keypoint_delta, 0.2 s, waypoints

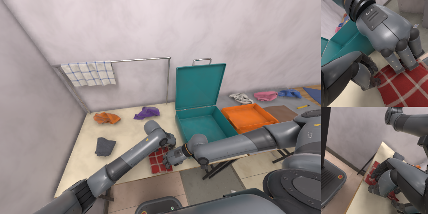R 64 654 193, -10 99 -2, -98 -10 -18, 22, tips 17 27 123, 25 66 125, 6 66 125, -14 66 121. L 43 654 294, -12 99 -2, -97 -12 -19, 22, tips 17 -28 123, 25 -66 125, 6 -66 125, -14 -66 121. Base. Head -10 45. Camera 682, 0 71 71, 100 0 0

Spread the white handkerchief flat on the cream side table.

R502498500511500501502501499t500500500i500500500m500500500r500500500 L504498501502501499511500501t500500500i500500500m500500500r500500500 B500500500
